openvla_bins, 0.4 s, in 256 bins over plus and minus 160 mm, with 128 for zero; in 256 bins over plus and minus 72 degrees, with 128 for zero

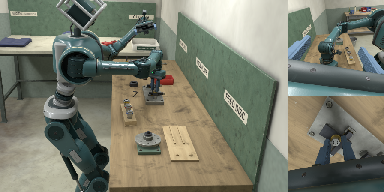R 66 -42 1973, -4 93 36, -81 -24 53, 25. L 11 -399 2003, 6 43 -90, -97 24 5, 110. Base. Camera 758, 4 -93 -36

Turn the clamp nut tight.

128 128 128 128 124 126 17 128 128 128 128 128 128 255 128 128 128
